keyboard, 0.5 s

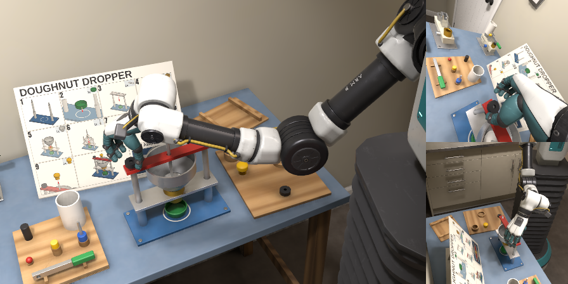R -240 783 913, 0 100 0, -86 0 51, 49, tips 16 13 125, 21 76 125, 4 77 126, -13 77 122, -28 79 110. Base. Camera 1000, -3 63 78, 100 5 0

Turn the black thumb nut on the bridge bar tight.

> a6 s5 x17 thumb -1 5 -1
